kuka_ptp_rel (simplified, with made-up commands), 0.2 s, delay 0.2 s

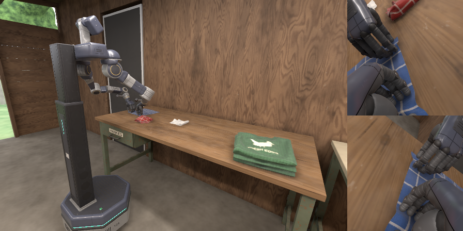R joints 10 56 -80 53 86 -50 -52, 525 62 815, 0 1 -100, 13 99 1, 31, tips 15 25 123, 21 70 125, 4 71 125, -12 68 122, -28 70 109. L joints 40 54 -68 46 88 -80 -94, 536 234 814, 0 0 -100, 0 100 0, 30, tips 15 -26 123, 21 -71 125, 4 -70 125, -12 -67 121, -28 -69 110. Torso joints 624. Base. Camera -526 -1191 1243, 76 59 -26, 62 -78 2

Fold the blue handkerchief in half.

R: PTP_REL {A1 -0.32, A2 0.00, A3 0.10, A4 -0.33, A5 0.05, A6 0.10, A7 -0.08}
R: GRIP(23.9)
R: SET_thumb({thumb_x 0.0, thumb_y 1.1, thumb_z 0.0})
R: SET_index({index_x 0.0, index_y -1.5, index_z 0.0})
R: SET_middle({middle_x 0.0, middle_y -1.1, middle_z 0.0})
R: SET_ring({ring_x 0.0, ring_y -1.4, ring_z 0.0})
R: SET_little({little_x 0.0, little_y -1.2, little_z 0.0})
L: PTP_REL {A1 0.08, A2 0.11, A3 -0.67, A4 0.17, A5 0.50, A6 0.36, A7 0.17}
L: GRIP(22.4)
L: SET_thumb({thumb_x 0.1, thumb_y -1.9, thumb_z 0.0})
L: SET_index({index_x 0.0, index_y 1.6, index_z 0.0})
L: SET_middle({middle_x 0.0, middle_y 1.7, middle_z 0.3})
L: SET_ring({ring_x 0.0, ring_y 2.6, ring_z 0.0})
L: SET_little({little_x -0.1, little_y 1.6, little_z 0.0})
